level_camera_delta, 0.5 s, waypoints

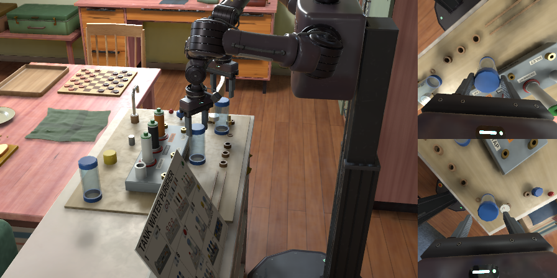R 47 742 1699, 0 100 0, -78 0 63, 71. L -44 785 1482, 0 100 0, -73 0 -69, 60. Base. Camera 922, 0 49 87, 100 0 0

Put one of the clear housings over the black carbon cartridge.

R500500500500500500500 L500500500500500500493 B500500500
